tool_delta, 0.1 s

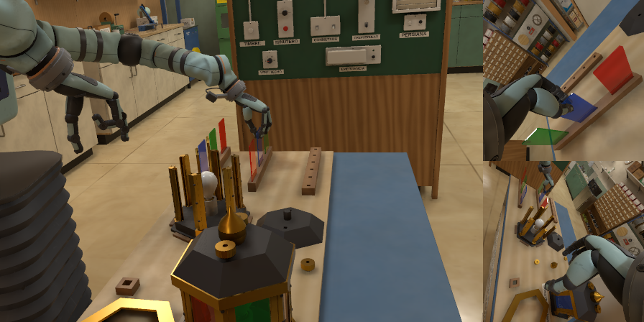R -230 202 673, 0 100 0, 82 0 57, 40, tips 13 3 104, 13 75 105, 5 37 62. L 17 371 1183, 5 100 -1, -97 5 22, 0, tips 13 -33 104, 18 -44 105, 4 -44 105. Base. Camera 491, -3 35 94, 100 8 0

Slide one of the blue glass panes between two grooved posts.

R500500500500500500501t500500501i500500500m500500500 L500500496t501487495i499508496m500505497
